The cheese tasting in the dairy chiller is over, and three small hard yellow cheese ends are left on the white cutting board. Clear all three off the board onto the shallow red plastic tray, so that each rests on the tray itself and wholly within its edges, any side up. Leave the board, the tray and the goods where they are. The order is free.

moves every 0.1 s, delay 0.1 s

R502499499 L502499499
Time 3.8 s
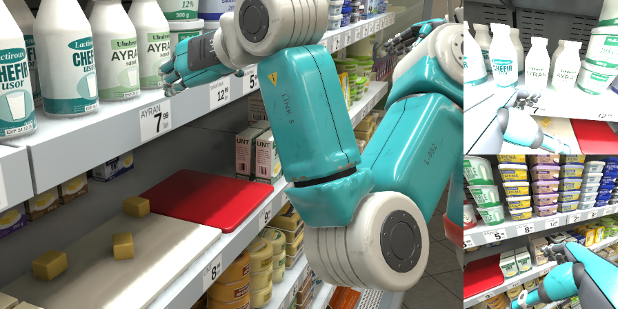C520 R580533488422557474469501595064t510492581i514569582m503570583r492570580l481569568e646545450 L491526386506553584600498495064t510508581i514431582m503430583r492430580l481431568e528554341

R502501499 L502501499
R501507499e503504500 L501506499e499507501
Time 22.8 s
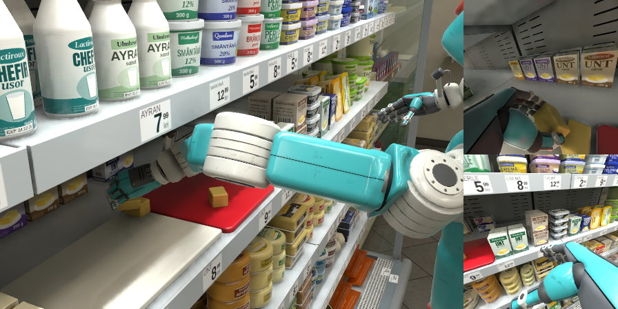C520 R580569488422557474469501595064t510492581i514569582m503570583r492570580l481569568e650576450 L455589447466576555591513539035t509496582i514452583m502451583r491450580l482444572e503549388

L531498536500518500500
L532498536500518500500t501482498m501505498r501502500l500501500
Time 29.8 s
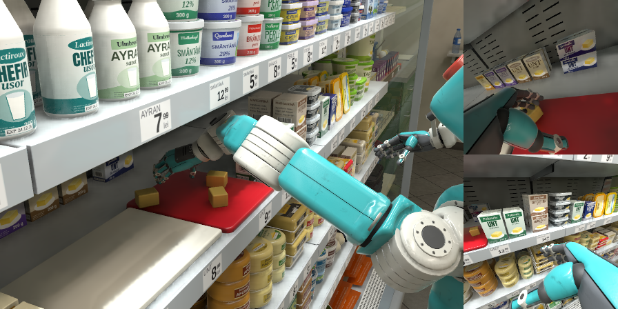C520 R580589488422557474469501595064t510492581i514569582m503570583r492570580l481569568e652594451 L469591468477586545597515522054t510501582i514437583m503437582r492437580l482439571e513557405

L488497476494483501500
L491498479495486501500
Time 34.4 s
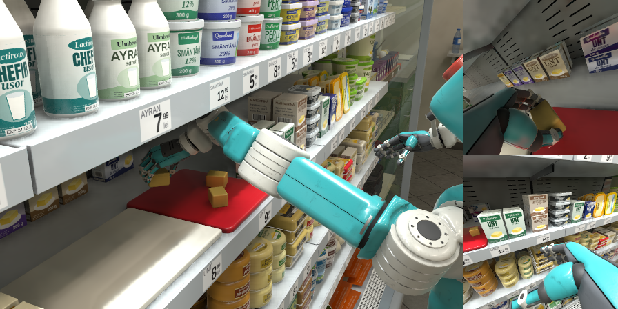C520 R580589488422557474469501595064t510492581i514569582m503570583r492570580l481569568e652594451 L465589469472589536594519528035t510492582i514447583m503447583r492448580l482448572e514563411

L516511510501513500500
L509515506501507500500
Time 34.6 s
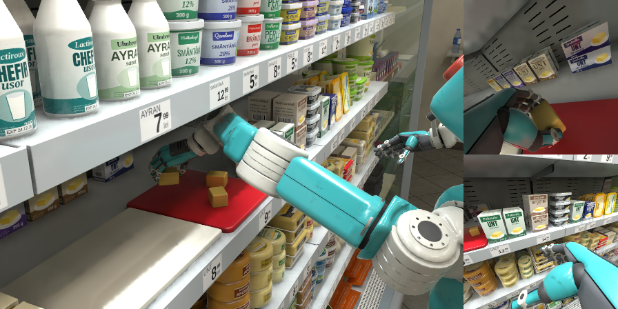C520 R580589488422557474469501595064t510492581i514569582m503570583r492570580l481569568e652594451 L469591472476589539597519516035t510492582i514447583m503447583r492448580l482448572e513563410

L504516502500503500500
L502514499t501480496r500502500l500501500
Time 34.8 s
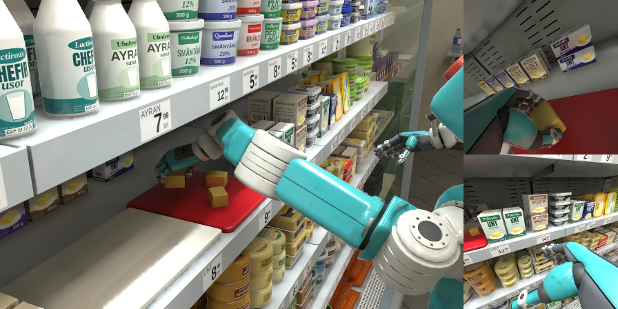C520 R580589488422557474469501595064t510492581i514569582m503570583r492570580l481569568e652594451 L471595474478589540597519512035t510492582i514447583m503447583r492448580l482448572e513564410

L501509498
L501504498t501485498i499507500m500505499
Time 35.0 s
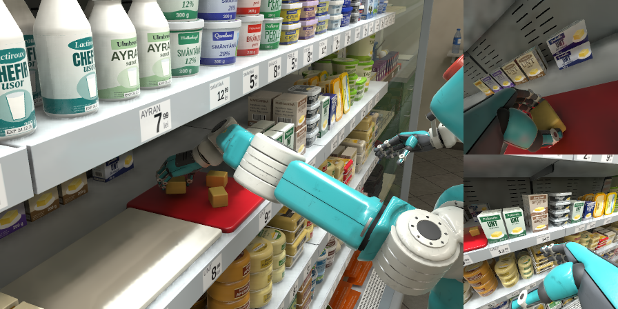C520 R580589488422557474469501595064t510492581i514569582m503570583r492570580l481569568e652594451 L470597474478589540597519512035t510492582i514447583m503447583r492447580l482448572e513565410

Lt500495500i500502500m500502500r500501500
L502501497t500501500i500499500m500499500r500499500l500498500
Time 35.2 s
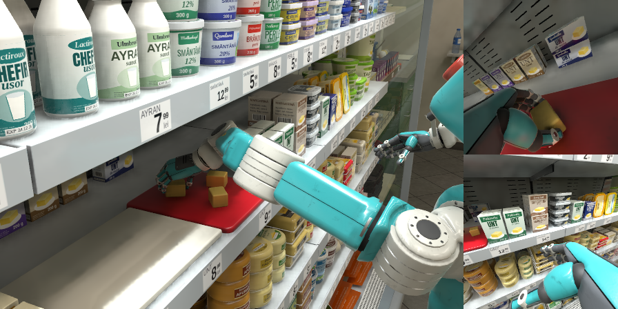C520 R580589488422557474469501595064t510492581i514569582m503570583r492570580l481569568e652594451 L470598474478589540597519512036t511492582i514446583m503447583r492447580l482448572e513565410

Lt499503500i500497500m500497500r500497500l500496500
L501500498t499505500i500495500m500495500r500495500l500494500
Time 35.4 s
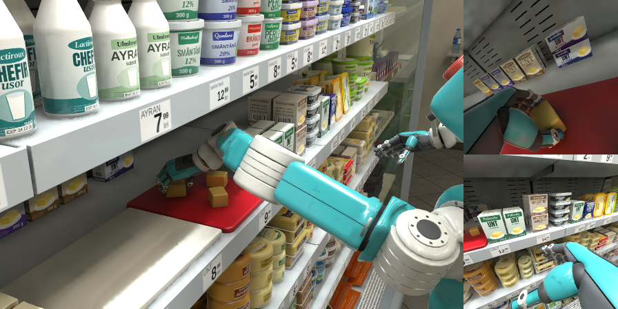C520 R581589488422557474469501595064t510492581i514569582m503570583r492570580l481569568e652594451 L471598474478589540597519512039t511494582i514445583m503446583r492447580l482447572e513565410

Lt499509500i500491500m500491500r500491500l500491499
Lt500507500i500494500r500492500
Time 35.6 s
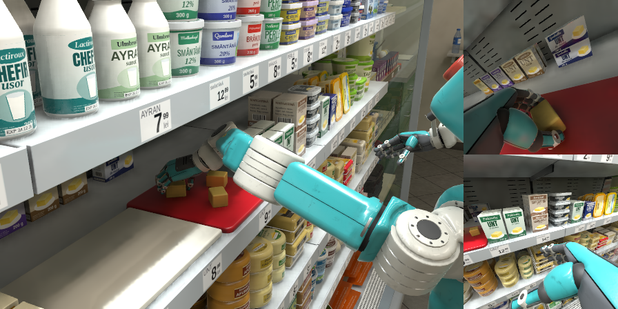C520 R580589488422557474469501595064t510492581i514569582m503570583r492570580l481569568e652594451 L470598474478589540597519512045t510497582i514442583m503443583r492443580l481443572e513566410

Lt500503500
Ll500498499
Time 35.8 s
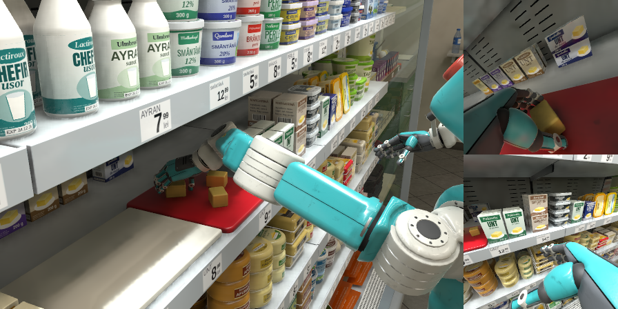C520 R580589488422557474469501595064t510492581i514569582m503570583r492570580l481569568e652594451 L470598474478589540597519512055t510502582i514437583m503437583r492437580l481438571e513565410

hold
L501499498
hold
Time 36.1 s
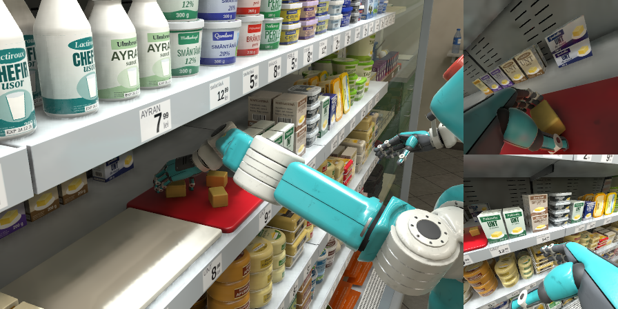C520 R580589488422557474469501595064t510492581i514569582m503570583r492570580l481569568e652594451 L470598474478589540597519512055t510502582i514437583m503437583r492437580l481437570e513566410

hold
hold
L501495498
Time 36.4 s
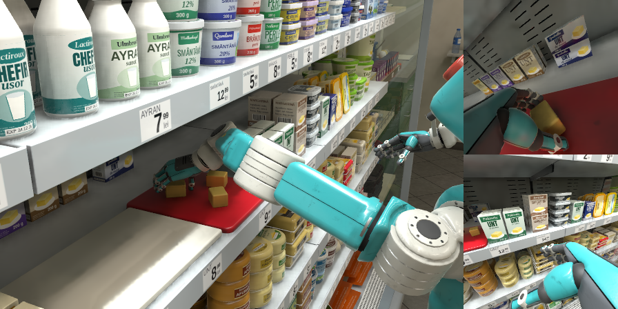C520 R580589488422557474469501595064t510492581i514569582m503570583r492570580l481569568e652594451 L470598474478589540598519512055t510502582i514437583m503437583r492437580l481436570e513566410

L501490498
L502481497
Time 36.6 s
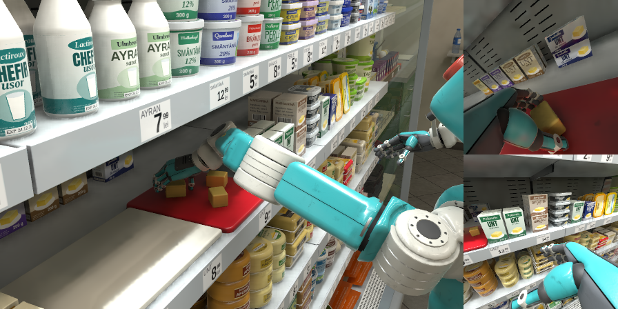C520 R580589488422557474469501595064t510492581i514569582m503570583r492570580l481569568e652594451 L470597474478589540597519512055t510502582i514437583m503437583r492437580l481436570e513565410

L504475497500501500500
L510478497500502500500
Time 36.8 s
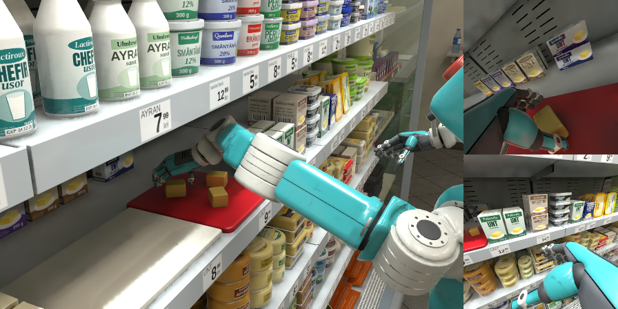C520 R580589488422557474469501595064t510492581i514569582m503570583r492570580l481569568e652594451 L470593474478589540598519512055t510502582i514437583m503437583r492437580l481436570e514563410

L519486498500504501500
L533494498500508501500
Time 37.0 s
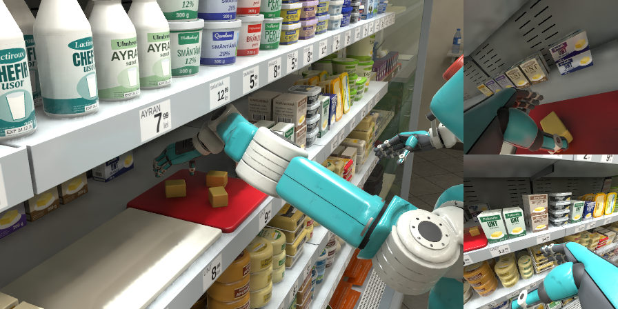C520 R580589488422557474469501595064t510492581i514569582m503570583r492570580l481569568e652594451 L473589474479589540598519510055t510502582i514437583m503437583r492437580l481436570e514561408

L545498497500511500500
L553499496500513500500
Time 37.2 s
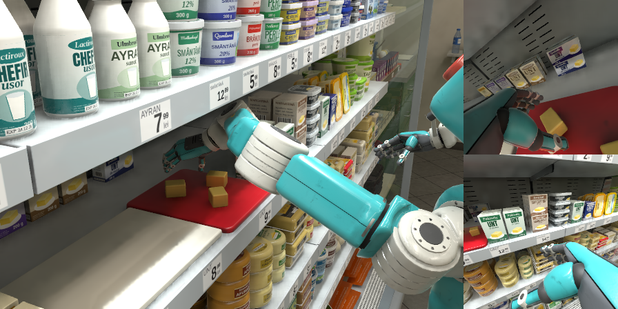C520 R580589488422557474469501595064t510492581i514569582m503570583r492570580l481569568e652594451 L480588474481589542598520503055t510502582i514437583m503437583r492437580l481436570e513558405

L556499496500514500500
L557499496500514500500
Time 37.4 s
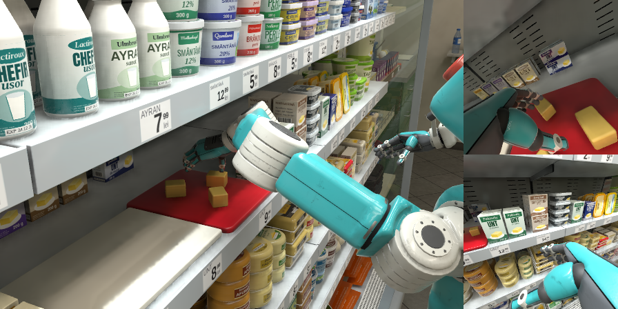C520 R580589488422557474469501595064t510492581i514569582m503570583r492570580l481569568e652594451 L492588474485589543598520494055t510502582i514437583m503437583r492437580l481436570e513556403

L556500496500513499500e504495501
L552500496500512499500
